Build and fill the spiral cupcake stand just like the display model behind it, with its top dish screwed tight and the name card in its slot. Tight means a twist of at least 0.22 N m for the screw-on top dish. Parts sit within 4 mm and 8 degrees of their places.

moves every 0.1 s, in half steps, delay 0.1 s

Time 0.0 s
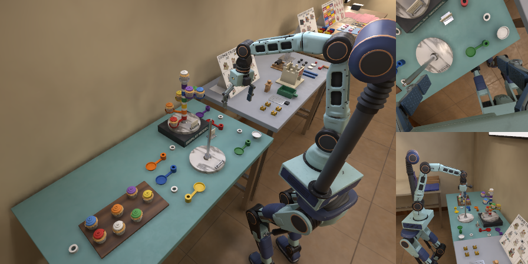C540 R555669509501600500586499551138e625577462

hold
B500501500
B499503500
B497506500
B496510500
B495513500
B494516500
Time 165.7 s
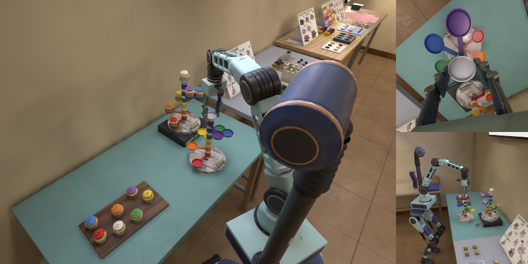C540 R522670485500600500415500448056e546585403

R502500500500450500514
R502500500500400500508
R502500500500380500500
R500500500500380500500
R498500500500380500500
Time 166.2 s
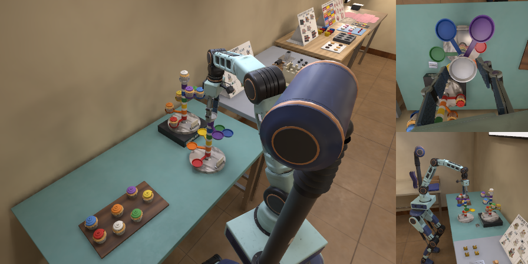C540 R522670485500600500469500405064e549584404

R500500500500382500500
R500498500500382500500
R500500500500382500500
R498500500500380500500
R500500500500382500500
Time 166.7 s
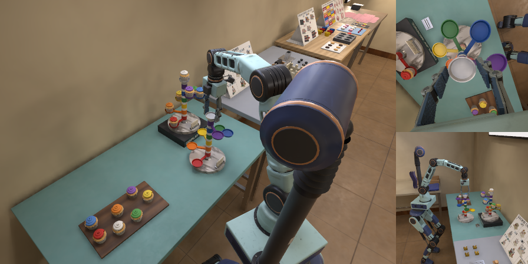C540 R522670486500600501572500430064e554583406

R500500500500382500500
R500500500500382498500
R498500500500380498500
R500500500498384500500
R500500500498382500500
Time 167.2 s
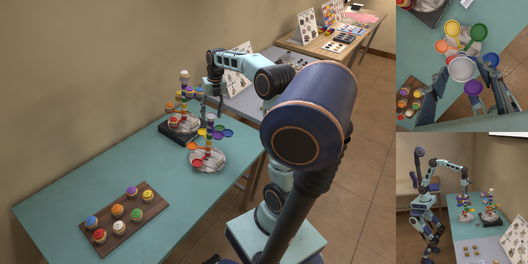C540 R522670485501600500594499535064e558583408

R500500500500382500500
R500500500500382500500
R500500500500380500500
R500500500500382500500
R500500500500382500500
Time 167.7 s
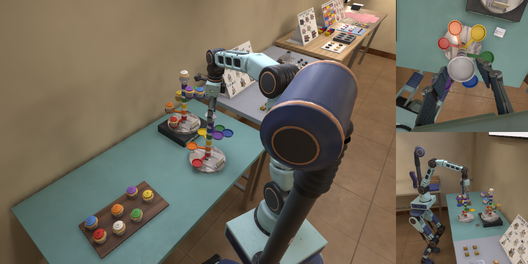C540 R522670486501600500510500600064e562583410

R500500500500382500500
R500500500500380500500
R500500498500380500500
R500500500500396500489
R500500500500482500500
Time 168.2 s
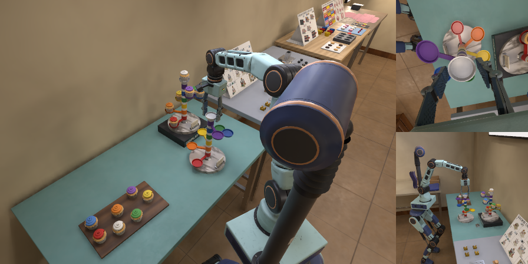C540 R522670485501600500415501553064e566584412

R500500500500570500500
R500500500500610500500
R500500500500618500500
R500500500500622500496
R498500500500620500500
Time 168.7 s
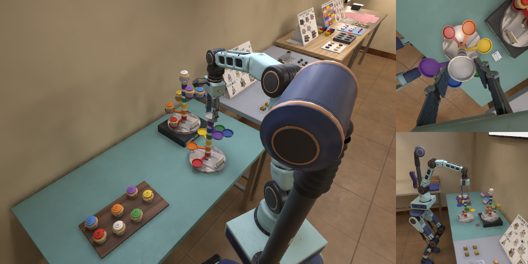C540 R522670485501600500470500596056e564584411

R498500500500620500500
R498500500500620500500
R498500502500618500500
R500500502500620500500
R500500502500620500500
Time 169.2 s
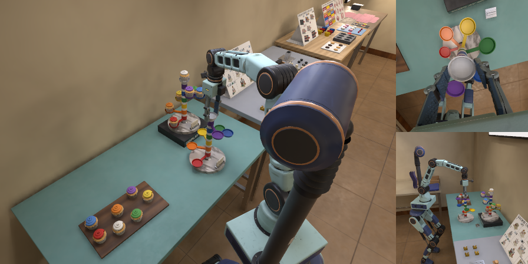C540 R522670485501600500573500568056e560583409

R500500502502620500500
R500500502502616500500
R500500502500618500500
R501500504500620500500
R502500502500618500500
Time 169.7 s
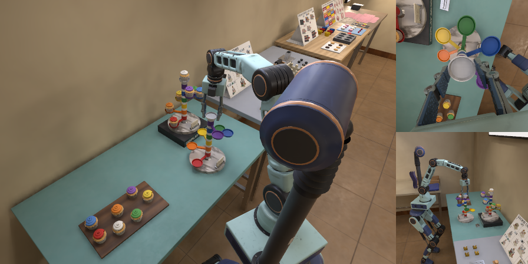C540 R522670485500600500593500463056e556583407

R502500502500618500500
R502500502500618500500
R502500502500620498500
R502500502500622498500
R502500502500620498500
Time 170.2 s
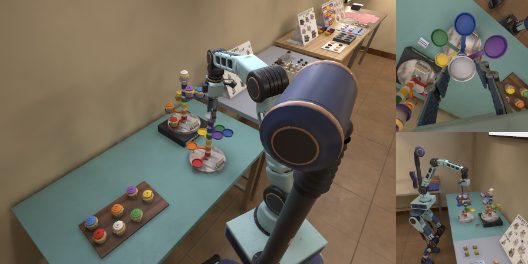C540 R522670485500600500508500400056e552584406

R502500500500620500500
R502500500500618500500
R502500500500610498500
R502500500500570498500
R500500502500526500500
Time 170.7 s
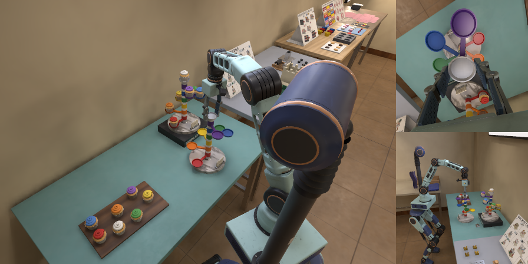C540 R522670485500600499417500444056e547585404

hold
hold
R500500502500500500490
R500500502500504500500
R500500502502510500500
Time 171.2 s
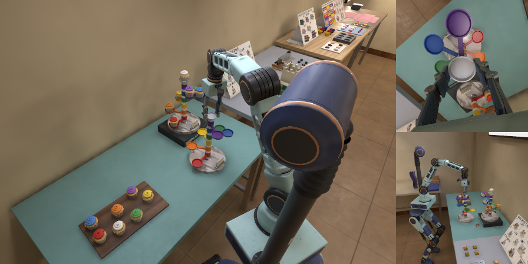C540 R522670485500600499414500448055e546585404

R500500502502514500500
R500500502500512500500
hold
hold
R500500502500454500514
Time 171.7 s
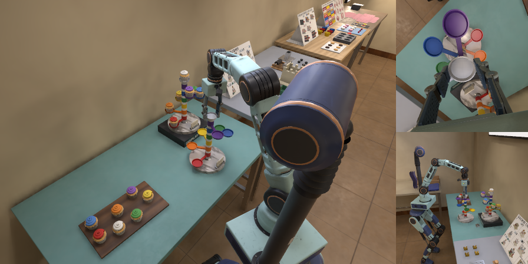C540 R522670485500600499411500455055e546585404

R500500502500408500509
R502500500500392500500
R500500498500394500500
R500500498500392500500
R500500500500390500500
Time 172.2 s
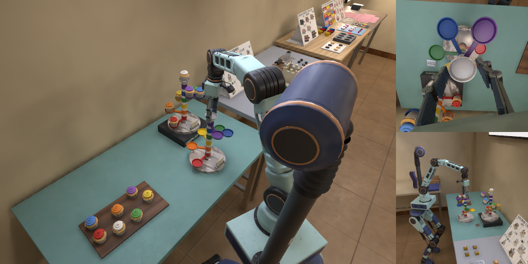C540 R522670485501600500475500403064e549584405

R500500500500392500500
R500500500500392500500
R500500500500392500500
R500500500500394500500
R500500500498392500500
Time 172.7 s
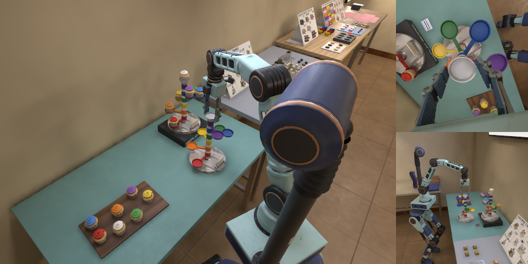C540 R522670486501600501570500428064e554583406

R500500500498408500489
R500500500500480500500
R500500500500556500500
R500500500500592500500
R500500500500602500500
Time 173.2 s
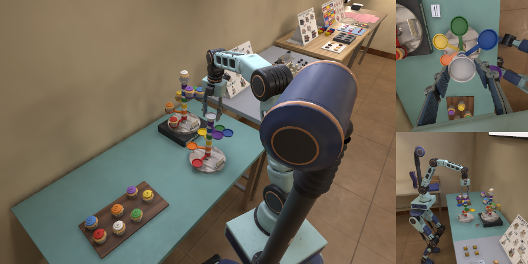C540 R522670486501600500582500443057e555583407

R500500500500602500500
R500500500500602500507
R500500500500604500500
R500500500500602500504
R500500500502602500507
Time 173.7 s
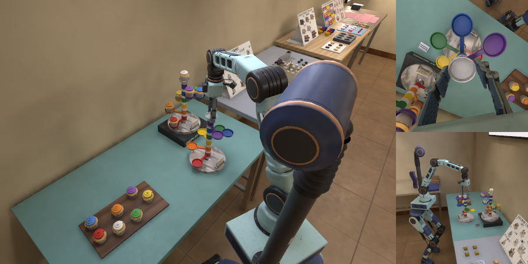C540 R522670485501600499501499400056e551584406

R498500500502600500505
R498500502502602500500
R498500502500596500490
R500500502500560500500
R502500500500528500500
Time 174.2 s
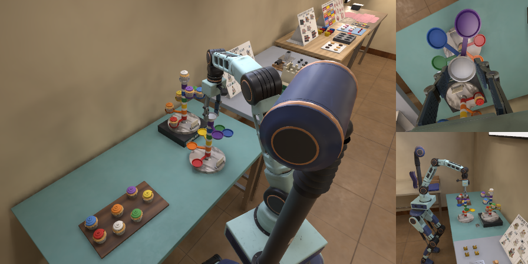C540 R522670485501600500424500435056e547585404

R502500500500518500500
R502500500500520500500
R500500502
hold
hold
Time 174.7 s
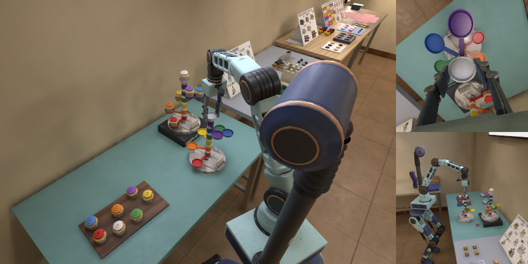C540 R522670485500600499417500445056e546585404

R500500502502504500515
R500500502502504500514
R500500500500502500500
hold
R498496500
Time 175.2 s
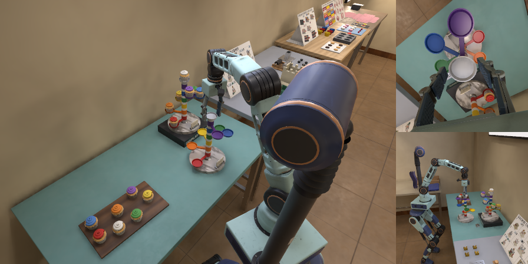C540 R522670485501600500416500446070e546585404

R498490500
R500488498
R500486498
R497484496
R495484497
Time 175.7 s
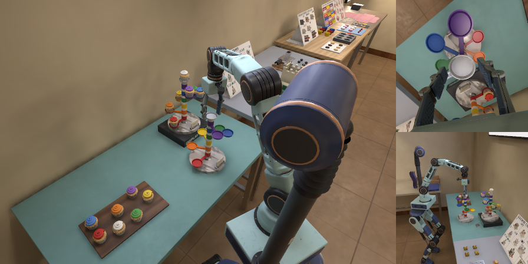C540 R522667485500600500416500446070e547585403

R495482495500498500500
R495482493500494500500
R493482491500488500500
R491484491500486500500
R488486490500486500500
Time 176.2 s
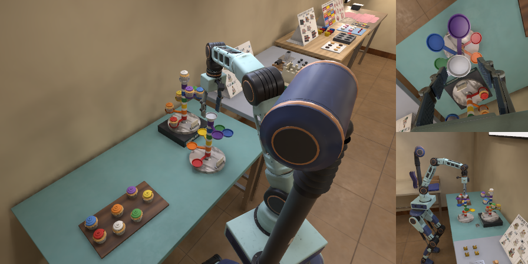C540 R520662483501600500419500441070e548584402

R488488488500486500500
R488488486500482502500
R486488484500480502500
R481488478500476500500
R472488472500470500500
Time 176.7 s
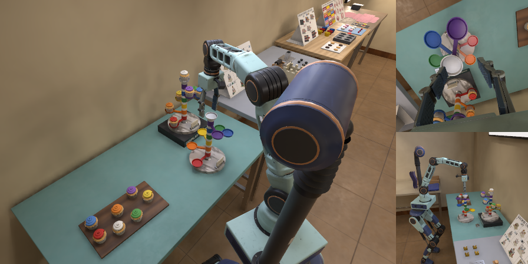C540 R517659480500600501430500429070e549582399

R464490463500462500496
R457492452500452502500
R450496444500446502500
R448500443500444502500
R443504439500442502500
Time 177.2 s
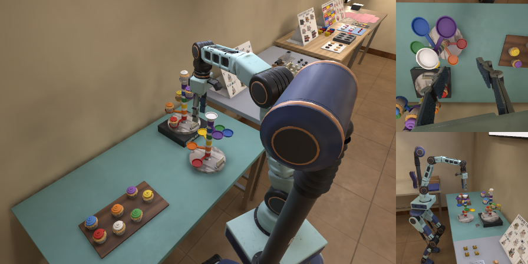C540 R506657467499600501466500406066e551580393

R443508439500442502500
R445510437498440500500
R445512439498442500500
R443516439498442502500
R445518439500442502500
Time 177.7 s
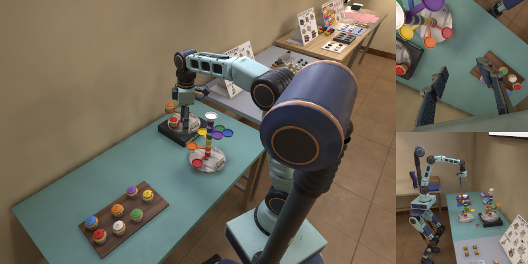C540 R491660451498600500521500402066e552578389

R445522439500442500500
R445524437500442500500
R445528439500442500500
R447530439500442500500
R447532439500442498500
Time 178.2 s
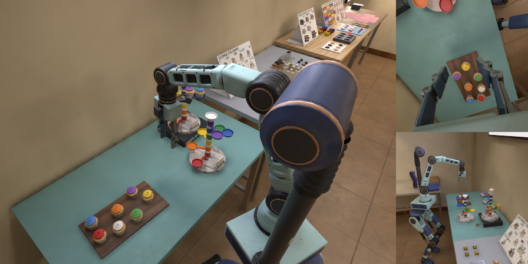C540 R476666434499600499570500428066e548579387

R447536439500442498500
R447538441502444500500
R447540439502442500500
R445540439502442500500
R445542439504442501500
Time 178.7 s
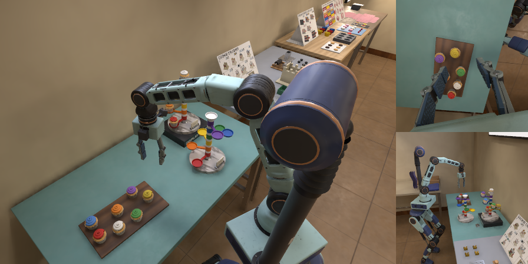C540 R461676417501600500597499476066e539582386

R445542437504442501500
R447542439504444501500
R445544437506442501500
R445546437506442503500
R445546437507442505500
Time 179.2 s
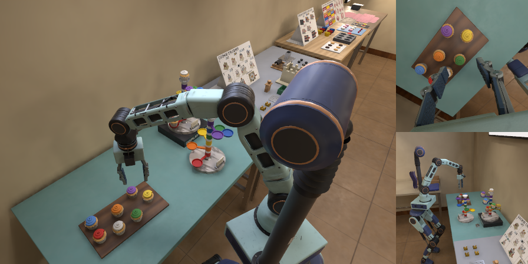C540 R446688400500600506595498530066e529588384

R442548435505442505500
R442548435505442505500
R442550435507442507500
R445552439505444507500
R445558439505442507500
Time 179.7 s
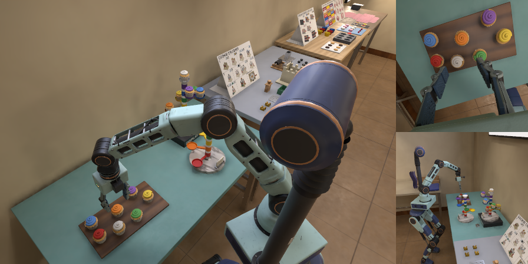C540 R431701383492599509565498576066e518596381

R460546457503456508500
R481522478501480506500
hold
hold
hold
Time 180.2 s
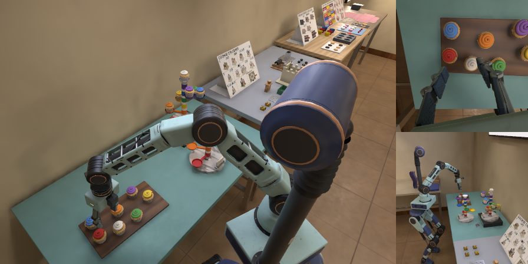C540 R424709375486599508544499590066e511602379

hold
hold
R500498502
hold
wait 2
R484524484500480502500
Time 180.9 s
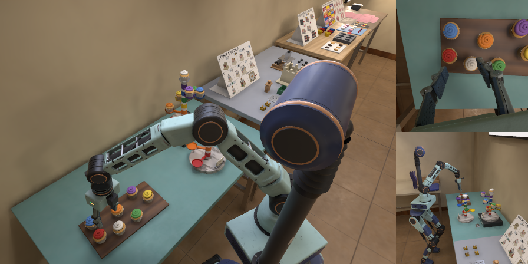C540 R424709375486599508544499590066e512601379

R470548470503464506500
R470558472503464506500
R477546481501472506500
R484536490501482504500
R491528495
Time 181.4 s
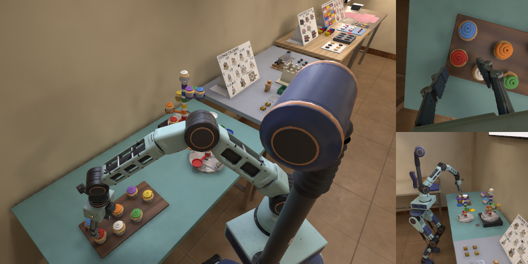C540 R418720370481598505521499598066e506608380

R496516499
hold
R500500500
hold
hold
hold
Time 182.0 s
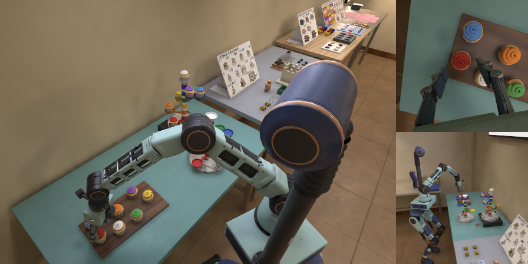C540 R417723369480598505518499598066e505610380

R498516500
R494534499500498500500
R492542499
R490540499
R492536501
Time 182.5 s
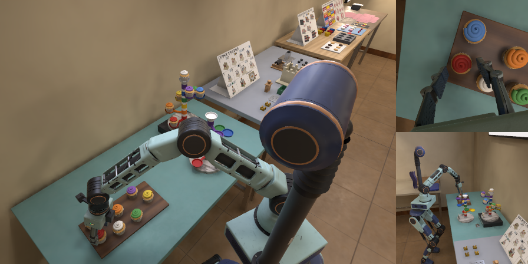C540 R415730369480598505517499599066e502614380

R494528501500500500479
R498516500
R498506500
hold
hold
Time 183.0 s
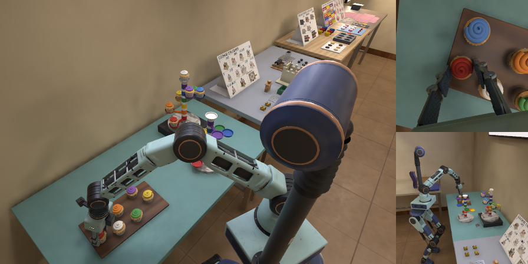C540 R414735369480598505517499599049e499618380

hold
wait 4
R500502500
hold
hold
R500492500
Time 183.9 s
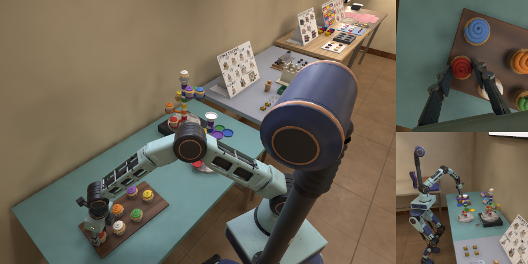C540 R414735369480598505517499599046e499618380

R500478500
R498464500
R500458500
R500460500
R500468498
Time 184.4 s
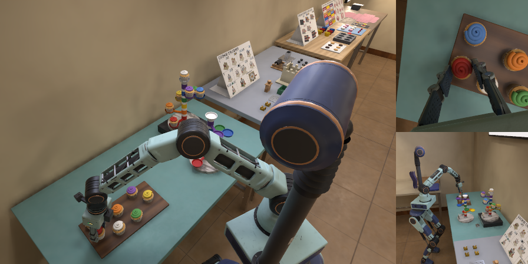C540 R414728370480598505517499599046e501615380

R500482498
hold
hold
R505484505
R512466512500502500500
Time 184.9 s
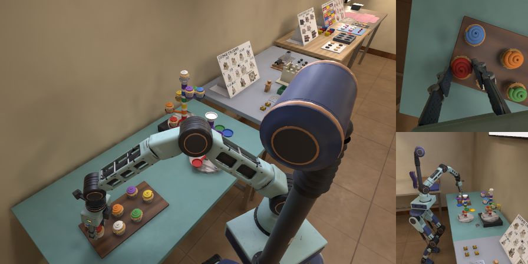C540 R415724369480598505517499599046e503613380

R524450527500510500500
R540446541500520500500
R559450562500530500500
R574460579500538500500
R579474590500542498500
